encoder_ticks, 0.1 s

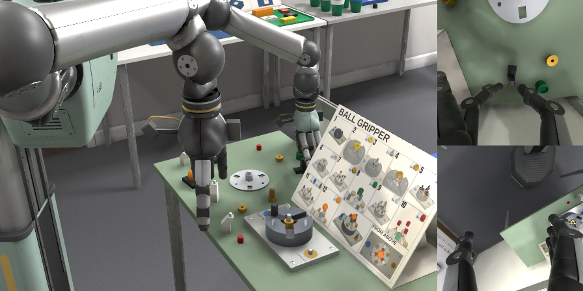R joints 152 61 -131 138 -81 29 69, 361 -302 395, 0 0 -100, 0 100 0, 126, tips 0 -75 145, 23 74 147, 0 74 147, -23 74 147. L joints 77 45 -105 58 -65 5 32, 588 436 70, -1 0 -100, -28 96 0, 24, tips 0 22 145, 23 -103 129, 0 -20 147, -23 -102 129. Torso joints 810. Base. Camera 440 -1092 897, -6 88 -46, 100 5 -4
3774,2746,556,3621,1125,2376,2832,126,0,-75,145,23,74,147,0,74,147,-23,74,147,2930,2556,850,2707,1308,2105,2412,24,0,22,145,23,-103,129,0,-20,147,-23,-102,129,810,0,0,2048

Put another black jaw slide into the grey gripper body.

3774,2746,556,3621,1125,2376,2832,126,0,-75,145,23,74,147,0,74,147,-23,74,147,2909,2548,847,2693,1332,2099,2404,25,0,22,145,23,-103,129,0,-21,146,-23,-102,130,810,0,0,2048
